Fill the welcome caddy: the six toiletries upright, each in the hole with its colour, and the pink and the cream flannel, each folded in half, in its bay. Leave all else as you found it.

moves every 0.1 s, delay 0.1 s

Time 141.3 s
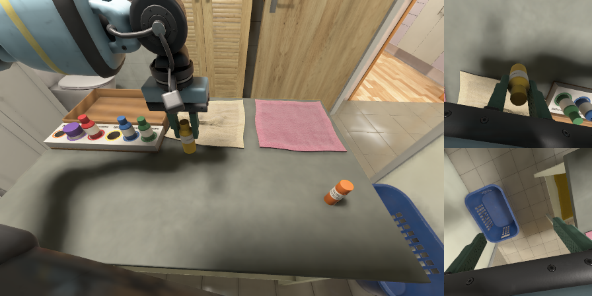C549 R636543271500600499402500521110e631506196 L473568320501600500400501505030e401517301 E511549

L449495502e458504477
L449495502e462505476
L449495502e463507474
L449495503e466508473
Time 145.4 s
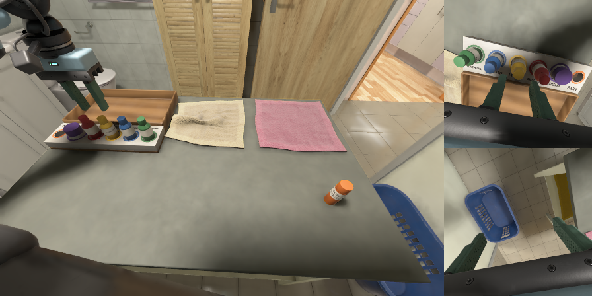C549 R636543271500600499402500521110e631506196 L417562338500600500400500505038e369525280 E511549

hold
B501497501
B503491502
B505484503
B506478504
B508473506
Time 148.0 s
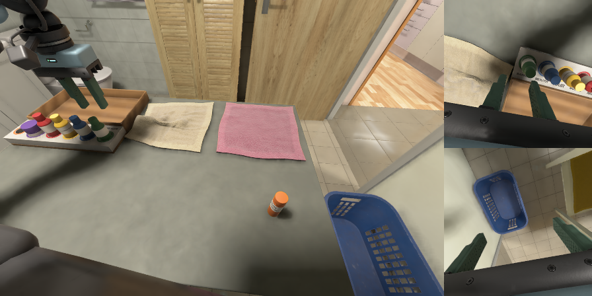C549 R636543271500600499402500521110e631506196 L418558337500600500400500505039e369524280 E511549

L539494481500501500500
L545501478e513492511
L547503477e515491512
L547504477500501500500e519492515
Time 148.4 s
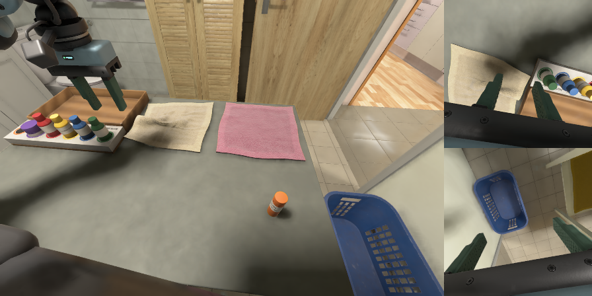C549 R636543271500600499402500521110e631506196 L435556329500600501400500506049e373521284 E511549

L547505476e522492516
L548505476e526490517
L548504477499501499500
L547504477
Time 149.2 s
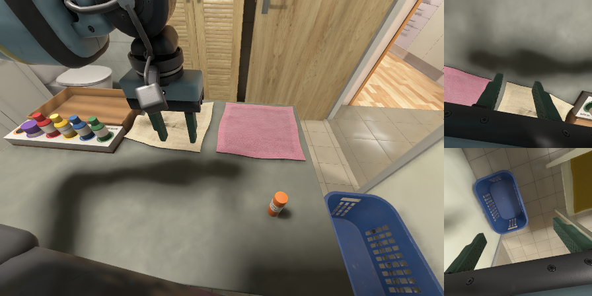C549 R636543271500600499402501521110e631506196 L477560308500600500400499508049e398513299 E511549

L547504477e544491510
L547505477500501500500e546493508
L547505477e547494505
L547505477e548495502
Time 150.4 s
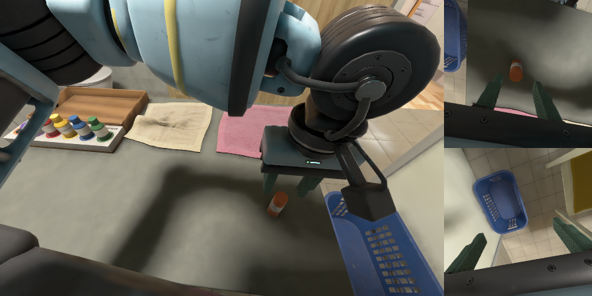C549 R636543271500600499402500521110e631506196 L524568285500600500400500510049e449510302 E511549

hold
L501509501
L502518502499501500500e503507502
L502524501
L502524500500500500485
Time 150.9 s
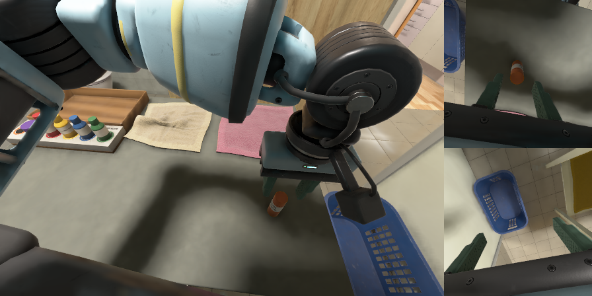C549 R636543271500600499402500521110e631506196 L524572285500600500401500511049e449512303 E511549

L501520500
L500515500
L499508500
hold
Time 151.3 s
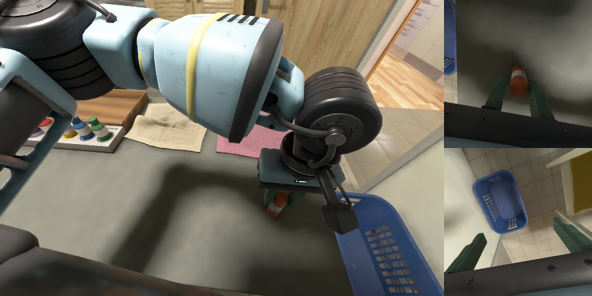C549 R636543271500600499402500521110e631506196 L525581286500600500401500511034e450516304 E511549

hold
L500500500500500500482
hold
hold
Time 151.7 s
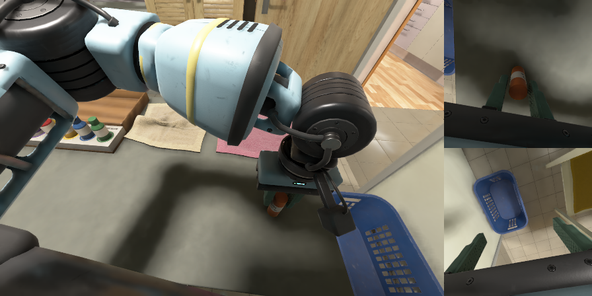C549 R636543271500600499402500521110e631506196 L524582285500600500401500511027e450517304 E511549

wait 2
L500500501500500500492
hold
L500500500
hold
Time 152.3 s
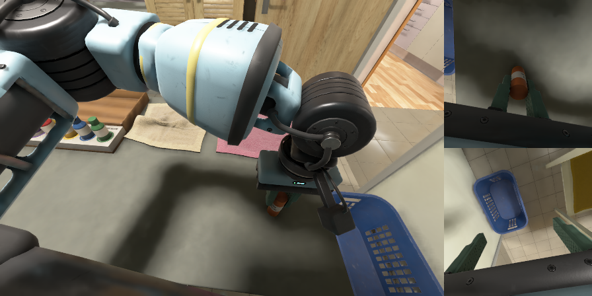C549 R636543271500600499402500521110e631506196 L524582286500600500401500511024e450517304 E511549

L500498500
L500489500
L500478500
L500467500
L500459500e497479493
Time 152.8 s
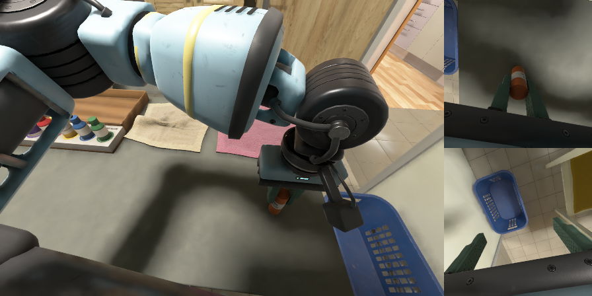C549 R636543271500600499402500521110e631506196 L524577285500600500401500511024e450514304 E511549

L501457500e499477491
L501461500e499481492
L500470500
L500480500
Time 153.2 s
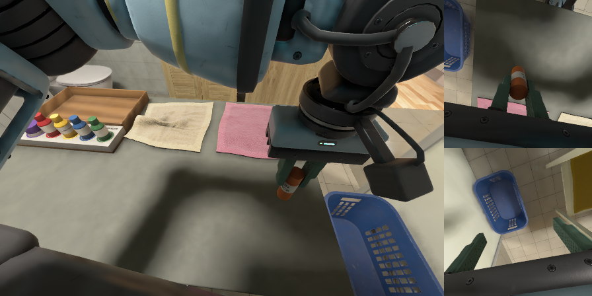C549 R636543271500600499402500521110e631506196 L525559286500600500401500511024e449505300 E511549

L500490500
hold
hold
hold
B501503501
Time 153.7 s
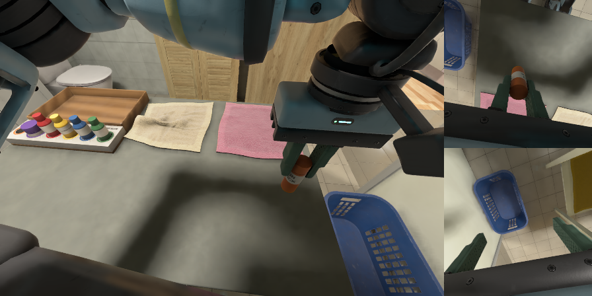C549 R636543271500600499402500521110e631506196 L524554285500600500401500511024e449503299 E511549

B502509503
B503515505
B504520507
B505524509
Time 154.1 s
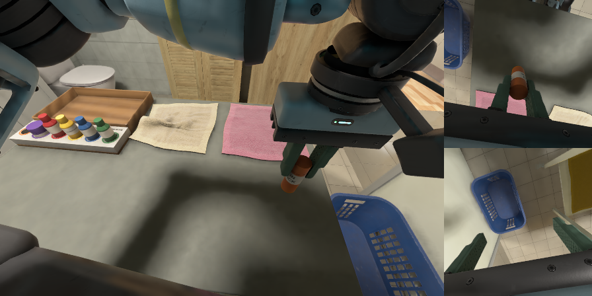C549 R636543271500600499402500521110e632506196 L524554285500600500401500511024e450503299 E511549

B506528511
B507532512
B508534512
B508535512
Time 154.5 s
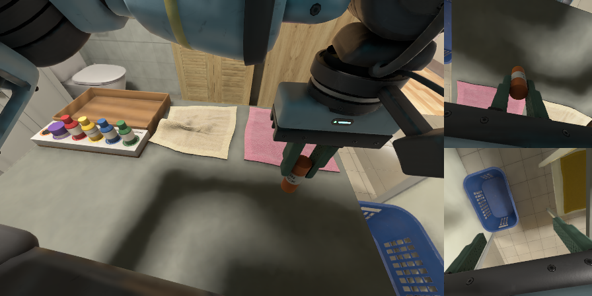C549 R636543271500600499402500521110e632506195 L524554286500600500401500511024e451503299 E511549

B508535512
B507534512
B507532512
B507529511
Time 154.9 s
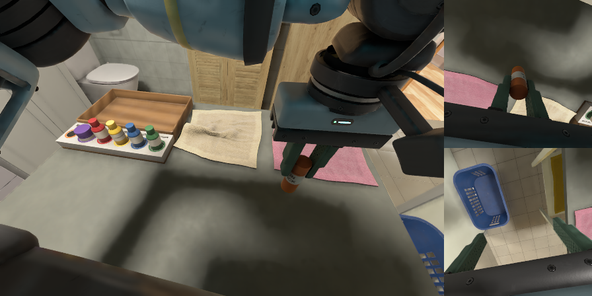C549 R636543271500600499402500521110e632506195 L525554285500600500401500511024e451503299 E511549

B506525509
L501500500 B504521508
B503516506
B502510504
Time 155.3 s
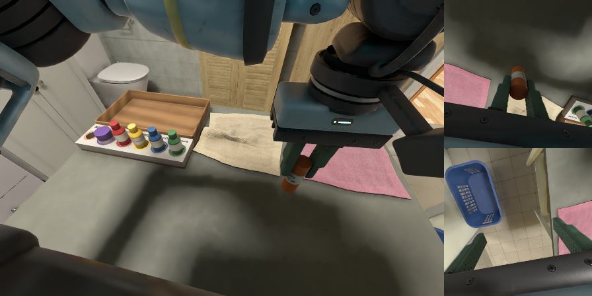C549 R636543271500600499402501521110e632506195 L525554285500600500401500511024e450503299 E511549

hold
hold
hold
hold
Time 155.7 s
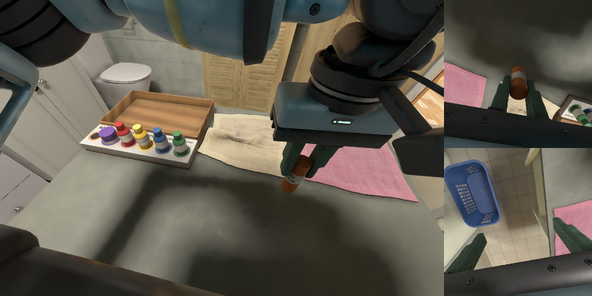C549 R636543271500600499402500521110e630506196 L524554286500600500401500511024e448503300 E511549

hold
hold
hold
L496489501
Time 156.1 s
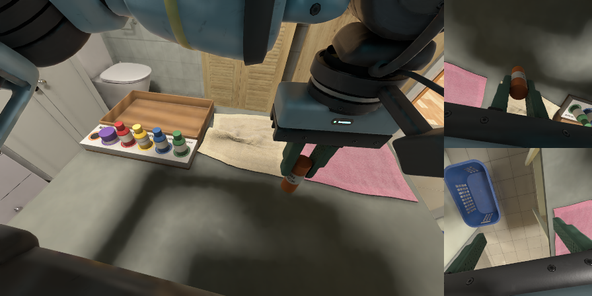C549 R636543271500600499402500521110e631506196 L524554286500600500401500511024e449503299 E511549

L489480504
L475484509500501500500
L461494514
L453500518500501500500e452504506
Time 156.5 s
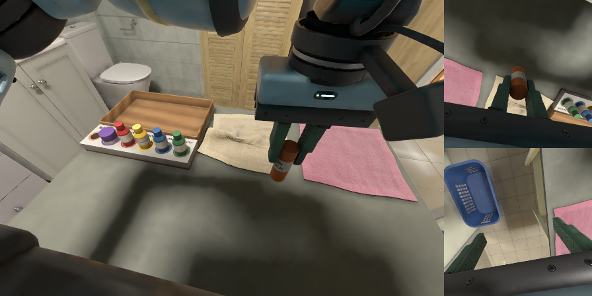C549 R636543271500600499402500521110e631506196 L517548288500600500401500511024e443502300 E511549

L451504518500501500500e451507504
L451505518500501501500e451508501
L451505518500502501500
L451505517
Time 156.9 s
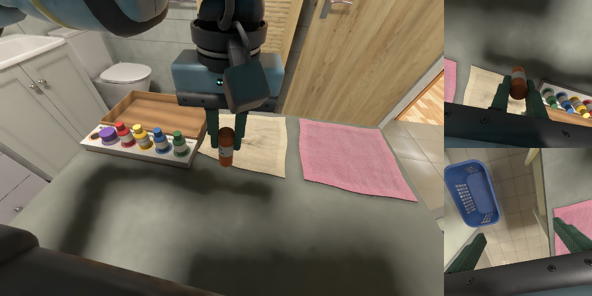C549 R636543271500600499402500521110e631506196 L495549296500600500401500513024e421505302 E511549

L451506518500501500500
L451505518500501500500e454514489
L452505518500501501500e457512486
L452505518500502501500e459513484
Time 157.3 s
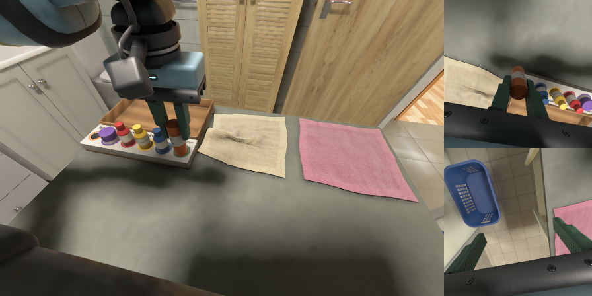C549 R636543271500600499402500521110e631506196 L473552304500600500401500515024e400511299 E511549

L452505517e461516483
L451505518500501500500e462516480
L451505518500501500500e465514478
L452505518500501500500e469513478
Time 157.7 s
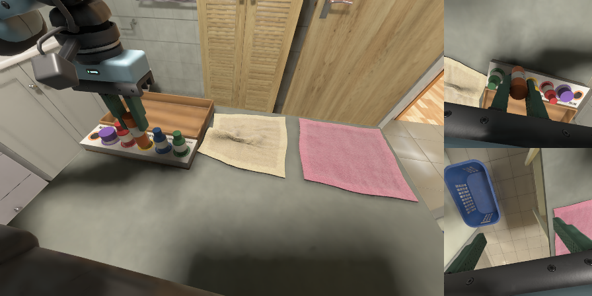C549 R636543271500600499402500521110e631506196 L452554312500600500402501517024e382518291 E511549

L452505518
L451505518501501501500
L451506518501502501500
L451506518
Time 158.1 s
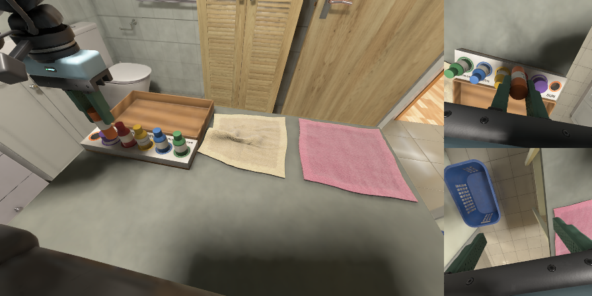C549 R636543271500600499402500521110e631506196 L430557320500600500402500519024e370524281 E511549

L453505518500501500500
L456508520500501500500e489506486
L462512521e492504489
L473517521501501500500
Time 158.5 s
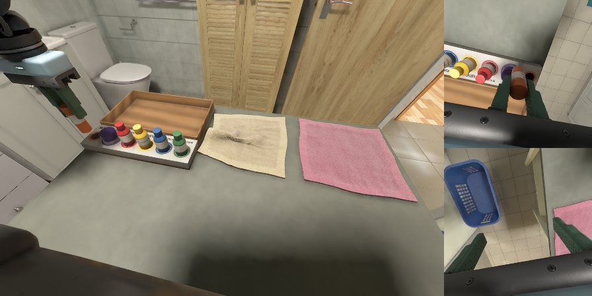C549 R636543271500600499402500521110e631506196 L410560329500600499402501521024e363529273 E511549

L485520520
L494519517
L500516513
L501509507
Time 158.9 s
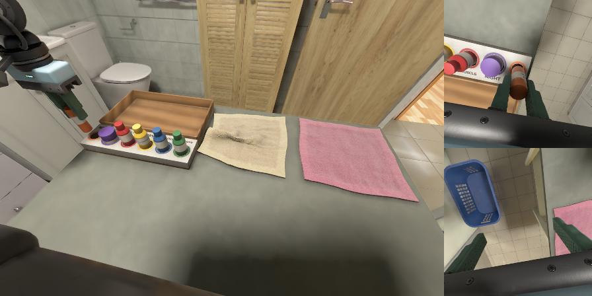C549 R636543271500600499402500521110e631506196 L403568337500600500402500522024e362531273 E511549

hold
hold
hold
hold
L501507500
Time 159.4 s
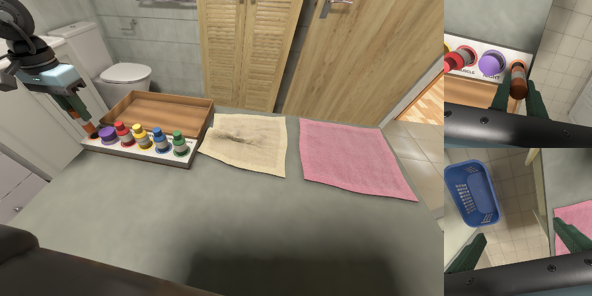C549 R636543271500600499402500521110e631506196 L404569338500600500402500522024e363531274 E511549

L501515499
L500518499
L500516499
L500515500
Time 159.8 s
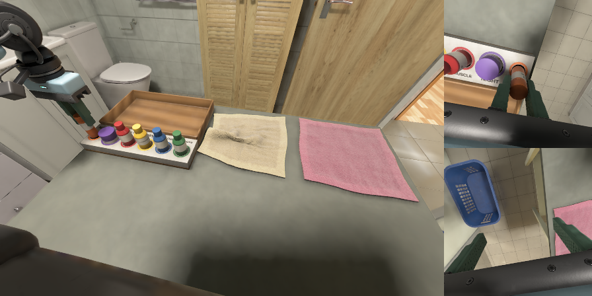C549 R636543271500600499402500521110e631506196 L404574337500600500402500522024e362533274 E511549

L500513500
L500508500
hold
hold
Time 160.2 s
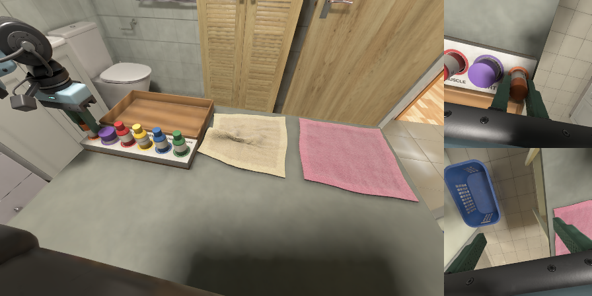C549 R636543271500600499402500521110e631506196 L404579337500600500402500522024e362534273 E511549

L500501500500500500510
L500501500500500500507
hold
hold
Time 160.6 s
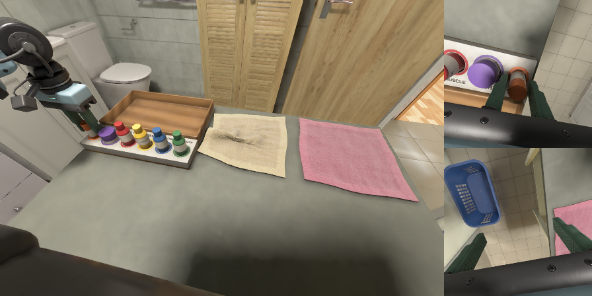C549 R636543271500600499402500521110e631506196 L404580337500600500402500522031e362534273 E511549

hold
hold
L500488500
L500476500
L500468500
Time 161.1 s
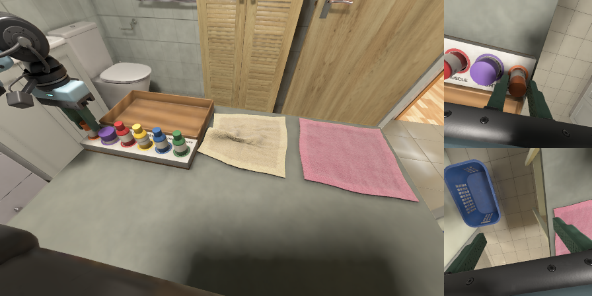C549 R636543271500600499402500521110e631506196 L404576337500600500402500522031e362534273 E511549

L500466500
L500471500e504487503
L500479500e504490504
L500489500
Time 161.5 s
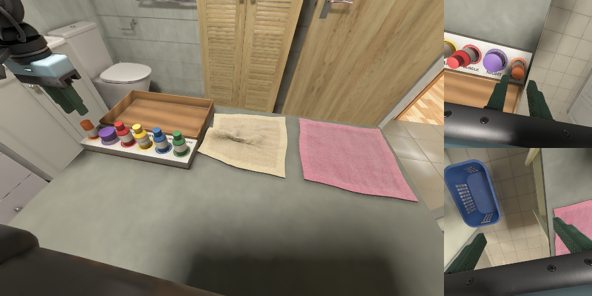C549 R636543271500600499402500521110e631506196 L404563337501600500402500521031e363530275 E511549

hold
hold
B501499499
L500500500 B508495489
B519488473
